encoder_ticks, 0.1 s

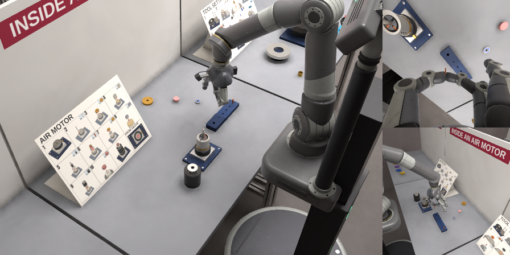R joints 39 6 36 126 -21 56 26, 455 -34 159, 1 -1 -100, 77 -64 1, 0, tips 0 -12 158, 30 95 176, 0 7 160, -30 98 175. Torso joints 750. Base. Camera -190 1100 1311, 40 -58 -71, -82 -57 1
2493,2120,2459,3486,1812,2688,2342,0,0,-12,158,30,95,176,0,7,160,-30,98,175,750,0,0,2048

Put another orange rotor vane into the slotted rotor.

2443,2085,2477,3480,1832,2734,2481,1,0,-7,155,30,95,176,0,0,156,-30,97,176,750,0,0,2048
